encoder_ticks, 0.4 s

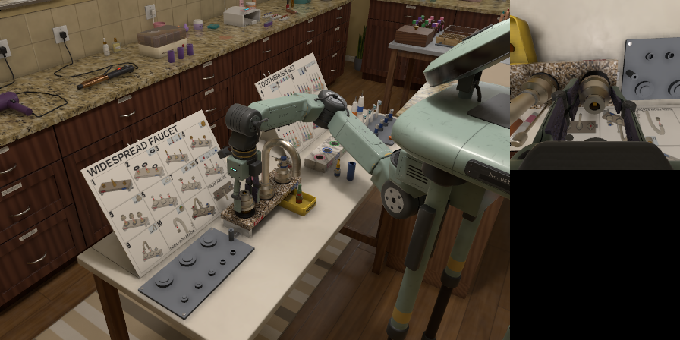R joints 13 107 -72 108 -68 101 87, 541 306 951, 0 0 -100, -21 98 0, 52. Torso joints 579. Base. Camera -210 918 1664, 64 -55 -54, -65 -76 0
2197,3264,1231,3272,1274,3201,3038,52,579,0,0,2048

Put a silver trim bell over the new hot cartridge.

2198,3261,1226,3276,1271,3197,3039,42,580,0,0,2048
